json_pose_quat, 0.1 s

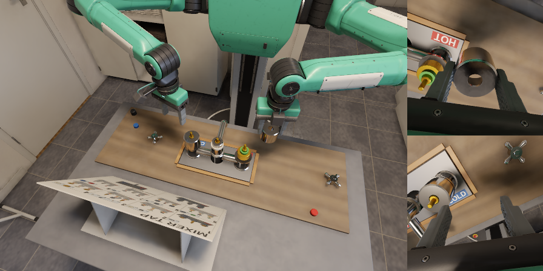R 557 -158 173, 1 -1 -100, -34 -94 0, 66. L 521 153 159, 0 0 -100, -18 98 0, 53. Base. Camera 993 108 730, -56 -21 -80, -30 95 -4
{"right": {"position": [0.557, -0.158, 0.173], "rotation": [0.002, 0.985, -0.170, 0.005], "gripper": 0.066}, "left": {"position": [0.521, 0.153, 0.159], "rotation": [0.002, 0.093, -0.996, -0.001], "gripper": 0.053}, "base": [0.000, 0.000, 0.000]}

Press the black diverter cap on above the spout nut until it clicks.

{"right": {"position": [0.539, -0.206, 0.164], "rotation": [0.003, 0.985, -0.170, 0.004], "gripper": 0.044}, "left": {"position": [0.546, 0.125, 0.187], "rotation": [0.001, 0.093, -0.996, -0.002], "gripper": 0.043}}
